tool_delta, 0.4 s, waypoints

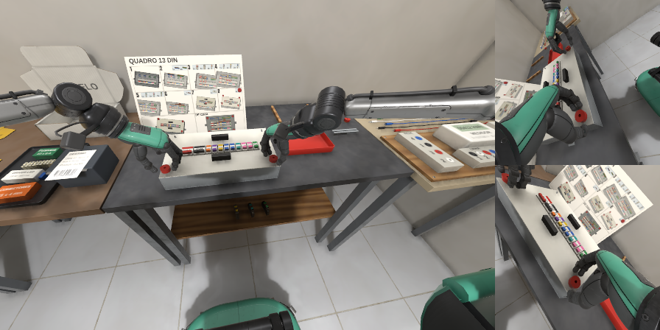R 87 343 370, 1 100 -1, -58 1 82, 37, tips 15 21 124, 24 73 125, 6 73 125, -10 40 66, -21 40 60. L -230 344 322, -1 100 -1, -95 -1 -32, 37, tips 15 -21 124, 24 -73 125, 6 -73 125, -10 -41 66, -21 -39 60. Base. Head -9 38. Camera 426, 2 72 70, 100 -2 0

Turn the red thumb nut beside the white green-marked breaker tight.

R498502501500500430501t500500500i500500500m500500500r500500500l500500500 L500499500501500427500t500500500m500500500r500500499l500500500 B500500500 E500500
